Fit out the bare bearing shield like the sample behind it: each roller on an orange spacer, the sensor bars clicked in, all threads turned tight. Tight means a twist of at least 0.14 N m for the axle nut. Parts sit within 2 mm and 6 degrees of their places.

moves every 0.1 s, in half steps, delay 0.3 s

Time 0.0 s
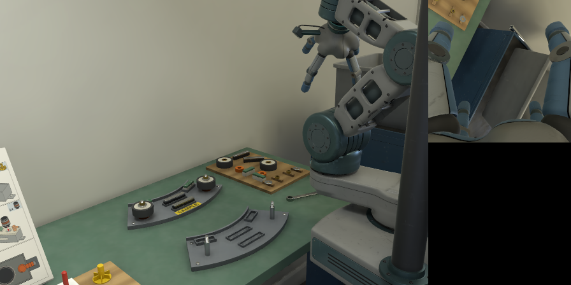C520 R576557550507576565580457542160t500407658i593500658m500593658r407500658e590534451

hold
Ri503500499r497500499
Ri511500495r489500495
Ri518500490r482500490
Ri523500486r477500486
Ri515500490r485500490
Ri514500490r486500490
Ri509500492r491500492
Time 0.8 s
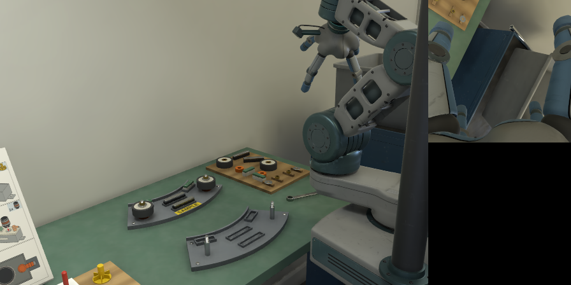C520 R576557550507576565580457542160t500407658i609500649m500593658r391500649e590534451

hold
Rt500501500m500499500
R500498500t500512500m500488500
hold
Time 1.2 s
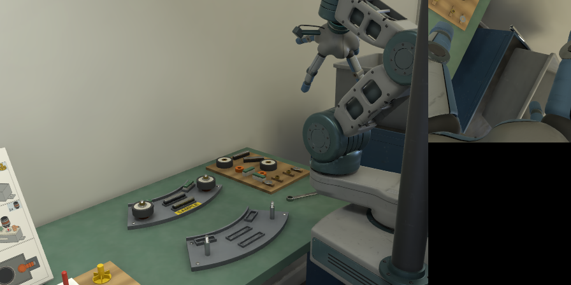C520 R576557549507576565580457542160t500407658i623500639m500593658r377500639e590534451

R500498500t500511499m500489499
R500498500t500510499m500490499
Rt500511500m500489500
Rt500513500m500488500
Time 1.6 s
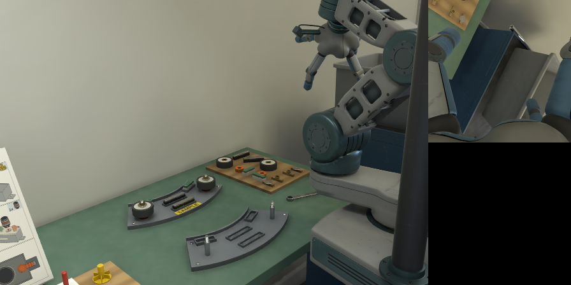C520 R576556549507576565580457542144t500419658i624500638m500582658r376500638e590534451

Rt500513500m500488500
Rt500512500m500488500
Rt500512500m500488500
Rt500512500m500488500
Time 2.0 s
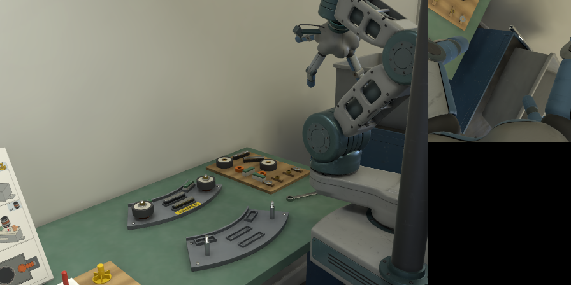C520 R576556549507576565580457542116t500434657i624500638m500569658r376500638e590534451

Rt500512500m500488500
Rt500512500m500488500
Rt500512500m500488500
Rt500512500m500488500
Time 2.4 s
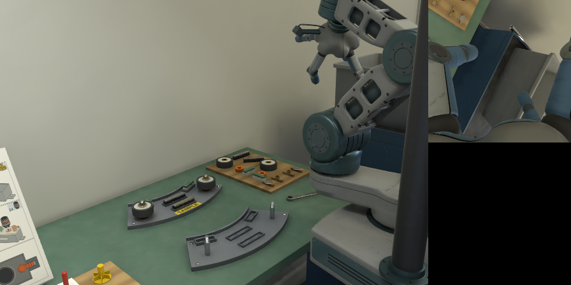C520 R576556549507576565580457542087t500449657i624500638m500555658r376500638e590534451

Rt500512500m500488500
Rt500512500m500487500
Rt500505500m500487500
R499500502t500505500m500494500
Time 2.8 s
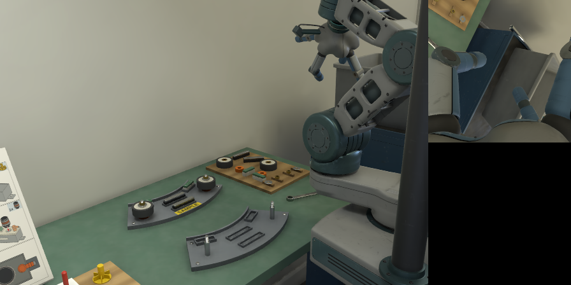C520 R576556549507576565580457542058t500464658i624500638m500541658r376500638e590534451

R496498507m500494500
R492498519498498499500t500505499i499500500m500495498r501500500
R486498529497494501500t500510496i497500503m500485494r503500503
R478498540496492500500t500499500i500500499m500499500r500500499
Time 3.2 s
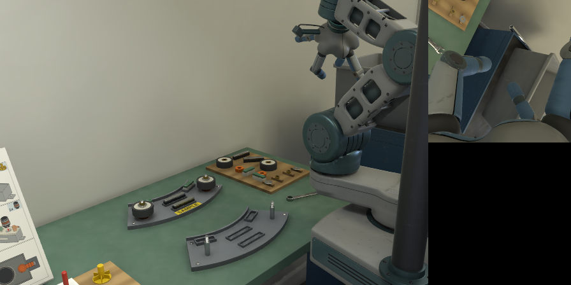C520 R576556550507576565580457542040t500472658i624500638m500530658r376500638e590533451

R471496548496492500500t500497501e510474553
R464498558495490502500e513472564
R458502564493488501500e514470571
R455506566493486501500e512468577
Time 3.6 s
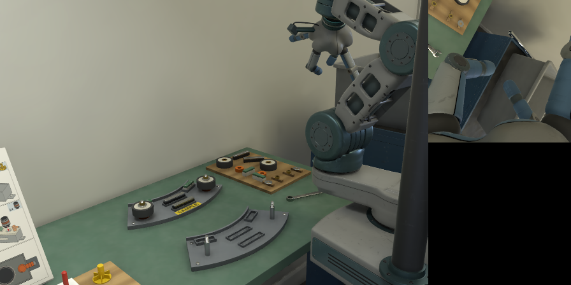C520 R571555558504578562578458547031t500474657i624500638m500524656r376500638e590529460

R447510567492486502500e512470582
R444516565490484501500e512472586
R442522560488482500500e511474588
R439530553487482502500e509478587
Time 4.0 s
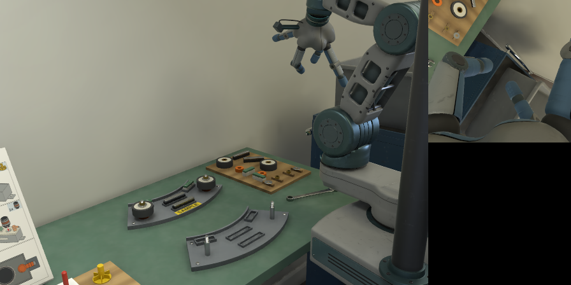C520 R561557572498582557573462556035t500473657i624500638m500527657r376500638e592522476

R438538543487484502500e507482583
R439546533486484501500e505488578
R438552521486482501500e504492573
R442556510484484500500e501498564
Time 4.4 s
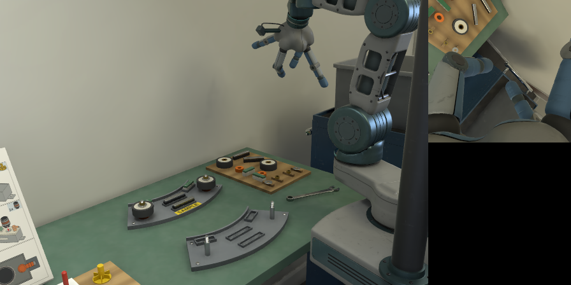C520 R549563583493587548566468568035t500473657i624500638m500527657r376500638e593517495

R446560498484484500500e499504556
R450564487484486500500e499510547
R455564478485486499500e497514539
R462562470485488499500e494516531
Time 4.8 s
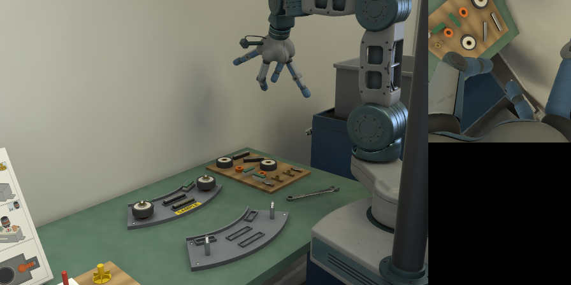C520 R536575585489592537558476578035t500473657i624500638m500527657r376500638e592516509

R468560467487490500500e496518523
R473556467488492500500e496516516
R479548468489492499500e495518513
R482540470489492499500e497516510
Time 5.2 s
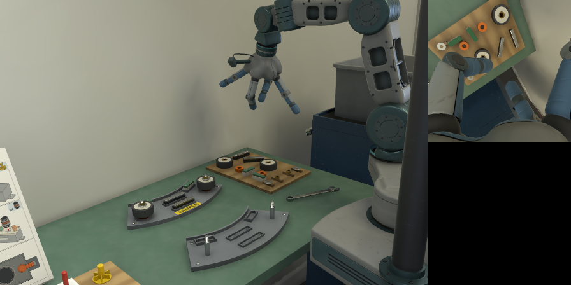C520 R528589579488596526551484585035t500473657i624500638m500527657r376500638e590520516

R488532475e497514505
R493522483496498500500
R496512491
R499504497
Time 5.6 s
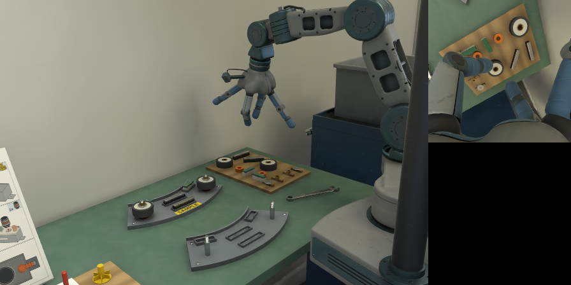C520 R524598573488598519547489588035t500473657i624500638m500527657r376500638e589523518

hold
hold
hold
R493520508498500499500
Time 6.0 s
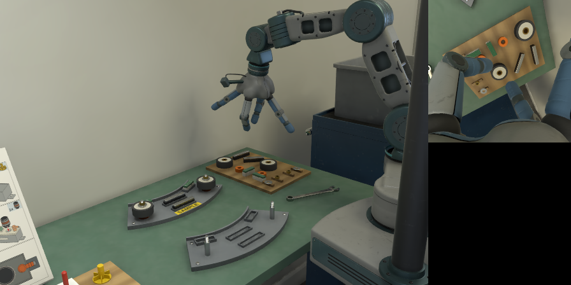C520 R524600572488598518546490588035t500473657i624500638m500527657r376500638e588523518

R487544520495500497500
R477576533489500494500
R472598539485500490500
R473598538482500488500
R479586530482500488500
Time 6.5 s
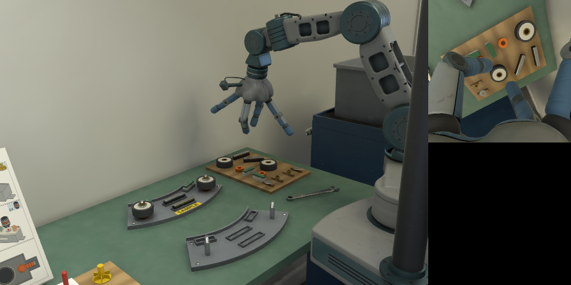C520 R522606574490598515546491588035t500473657i624500638m500527657r376500638e583527524

R488564518487500491500
R494544511491500495500
R498522504
hold
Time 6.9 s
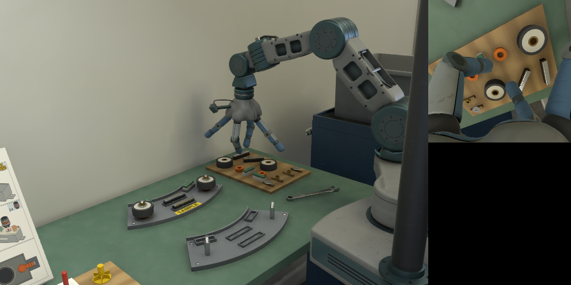C520 R517625581499600502546499589035t500473657i624500638m500527657r376500638e569538536

hold
hold
hold
R491510495e495512502
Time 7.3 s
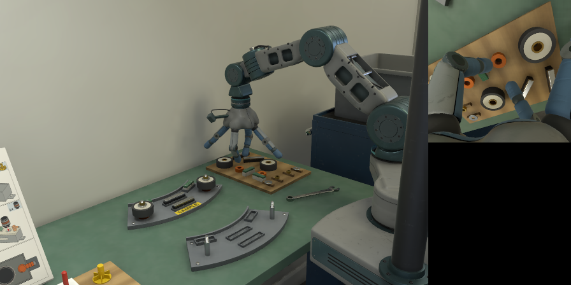C520 R517629582500600499546501589035t500473657i624500638m500527657r376500638e568540537

R481522492
R485532494503502499500
R495536497
R501532498500500500500
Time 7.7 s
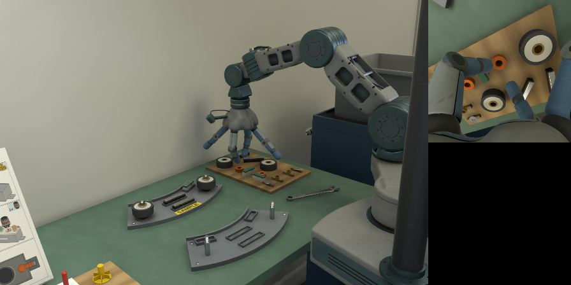C520 R515632581500600499546501589035t500473657i624500638m500527657r376500638e567542538

R500524500
R499512502
hold
hold
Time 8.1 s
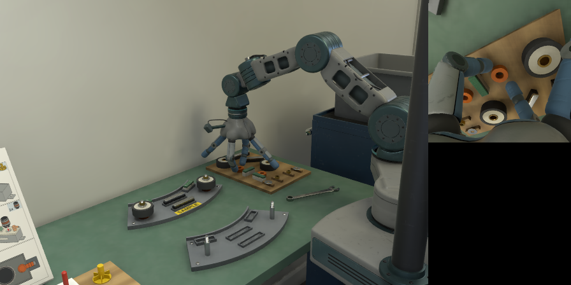C520 R514638581500600500547500589035t500473657i624500638m500527657r376500638e565544538

Rt500504500m500495500
hold
Rt500504500m500495500
Rt500505500m500495500
Rm500495500
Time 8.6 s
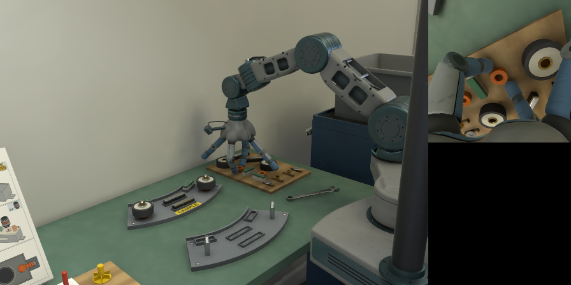C520 R514639581500600500546500589030t500476657i624500638m500524657r376500638e565544538

Rt500501500m500499500
Rt500503498i499500501m500494497r501500501
Rt500507496i496500504m500488493r504500504
R500498500t500509495i493500506m500484492r507500506
R500480500i493500506r507500506
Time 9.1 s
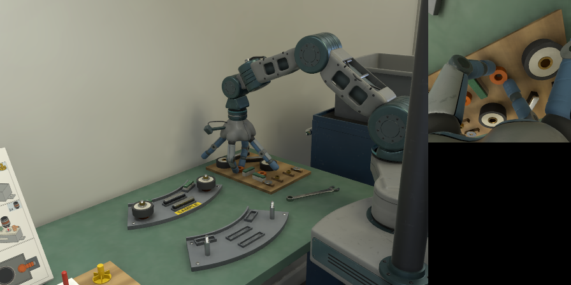C520 R514639581500600500546500589025t500478658i624500638m500522658r376500638e565544538

R499458497t500509496i493500506r507500506
R499430490504500502500i493500505r507500505
R496412477510500508500i493500505r507500505
R492414448527500522500i493500505r507500505
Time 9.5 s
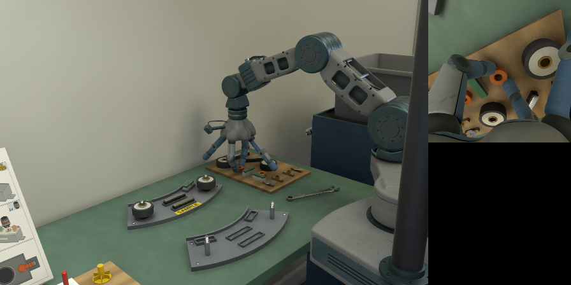C520 R514636581500600500546500589022t500479656i618500644m500520657r382500644e565542538

R489430416542500536500i493500505r507500505
R487444395535500533500
R482458387516500520500i498500501r502500501
R475472386501498510500i502500499r498500499
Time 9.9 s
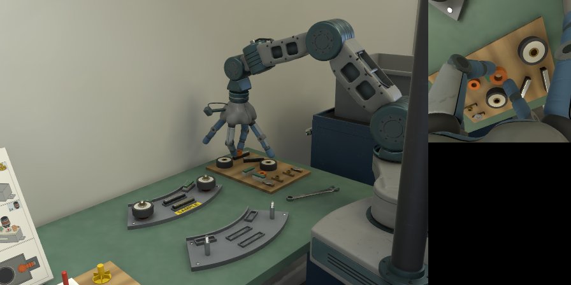C520 R512619573489598514547493588022t500479656i610500650m500520657r390500650e578529522

R476478382494498506500e519490458
R477482378491498504500
R477486380489498503500
R474492381490498501500
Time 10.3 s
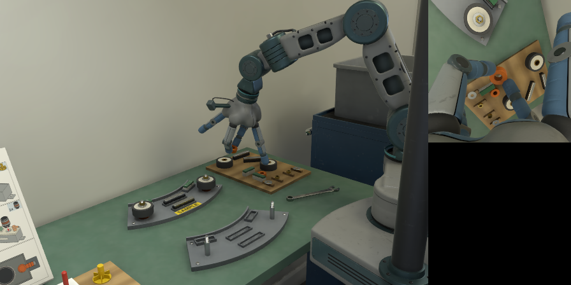C520 R508611550475594524548490587022t500479656i607500651m500520657r393500651e587522509

R476496382490498501500
R477500380489498503500
R477502380489498503500
R477506380489498503500
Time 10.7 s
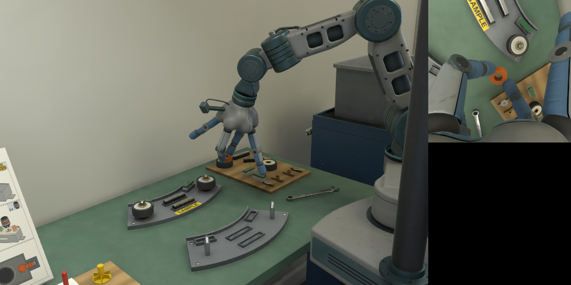C520 R502608524472594518547497588022t500479656i609500651m500520657r392500651e587521503

R477512380489498503500
R476518382489496503500
R476522385488496500500
R476528389488498489500
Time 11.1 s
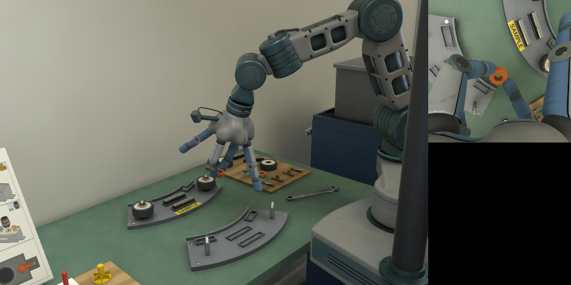C520 R497609499470595511546504588022t500479656i609500651m500520657r391500651e583521498

R478536399489500474500
R479542422492500464500
R484542446494498460500
R491538470496500470500
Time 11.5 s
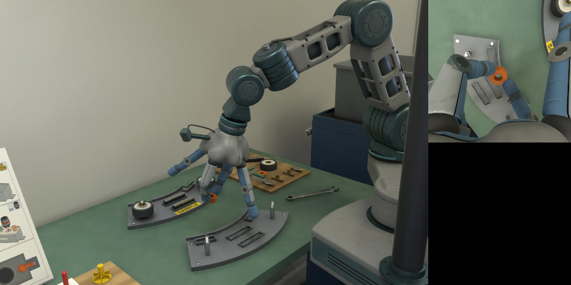C520 R493614474474597503546509589022t500479656i609500651m500520657r391500651e570525492

R494532485498500483500
R498518495
hold
hold
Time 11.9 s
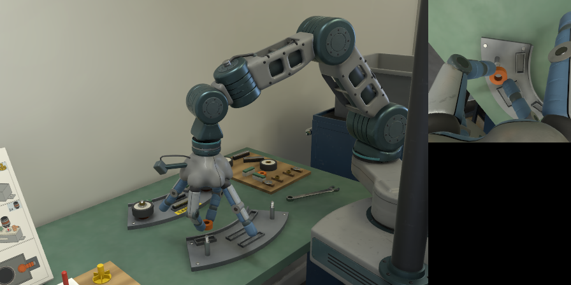C520 R490623464498600500547501588022t500479656i609500651m500520657r391500651e553532488

hold
hold
R501500503
R500504504
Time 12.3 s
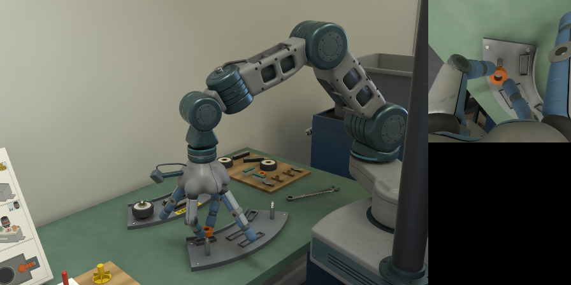C520 R490624463500600500547500588022t500479656i609500651m500520657r391500651e553532488

R500506504
R501508503
R500510500
R500510500
R500510500
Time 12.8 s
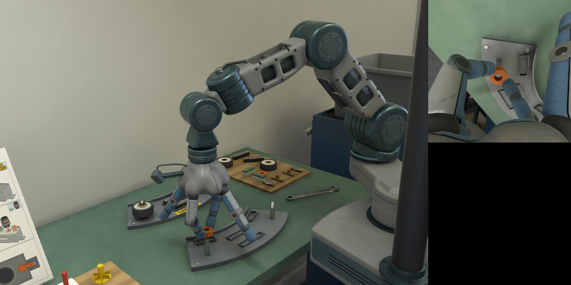C520 R490625464500600500547500588022t500479656i609500651m500520657r391500651e553532488

R502510501
R500512500
R500512500
R500512500
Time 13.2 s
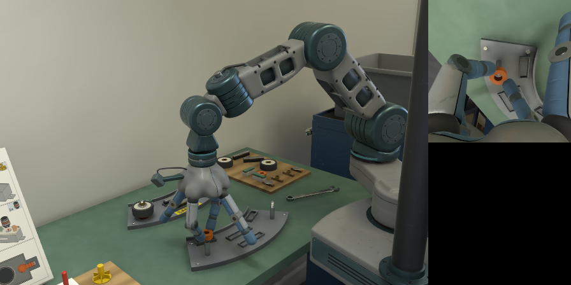C520 R490628464500600500547501588022t500479656i609500651m500520657r391500651e552533488

R502510501
R500510500
R500510500
R499510502
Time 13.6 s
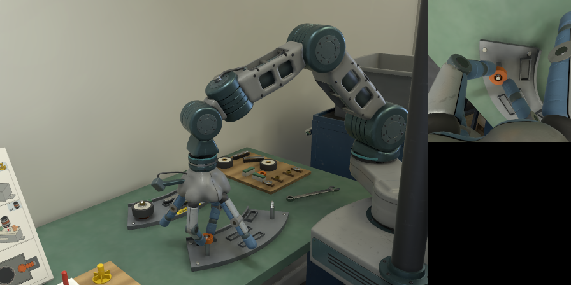C520 R490630464500600500547500588022t500479656i609500651m500520657r391500651e551534488

R499510502
R500510500
R500510500
R500510500
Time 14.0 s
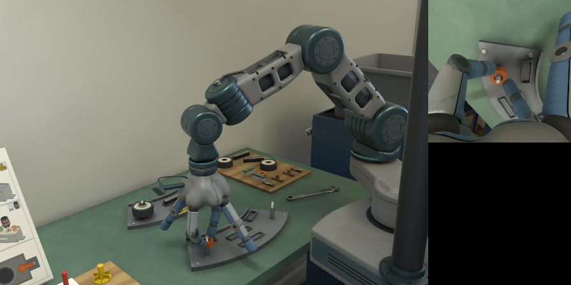C520 R490632464500600500547501588022t500479656i609500651m500520657r391500651e550535488

R500510500
R500512500
R500512500
R500510500
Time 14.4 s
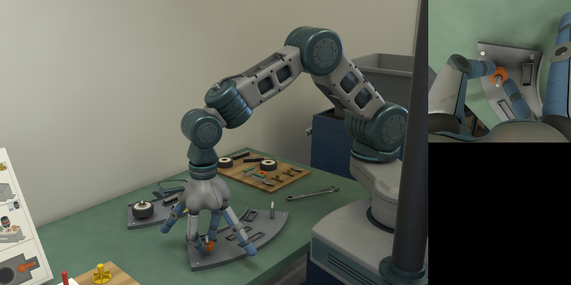C520 R490635464500600500547500588022t500479656i609500651m500520657r391500651e550536487

R502510501
R502510501
R500510500
R500508500
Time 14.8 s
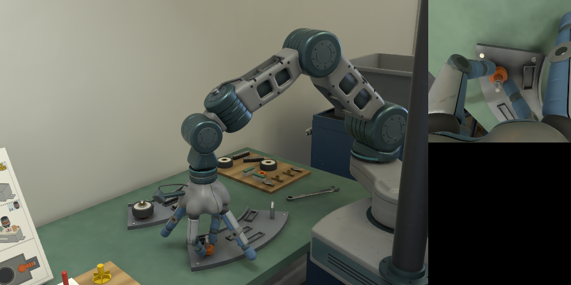C520 R490637464500600500547501588022t500479656i609500651m500520657r391500651e549536487

R500504500
hold
R500502500501500498500
hold
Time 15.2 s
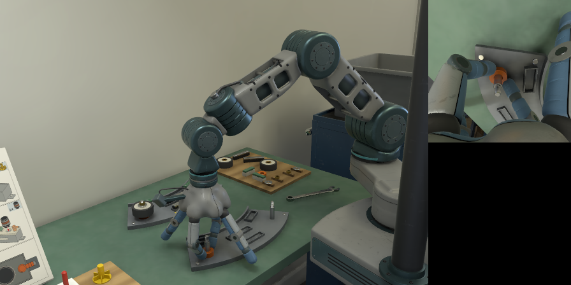C520 R490639464500600500547501588022t500479656i609500651m500520657r391500651e548537487

hold
Rt500506498m500489495
R500500500t500502499m500496498
Rt500499500m500501500
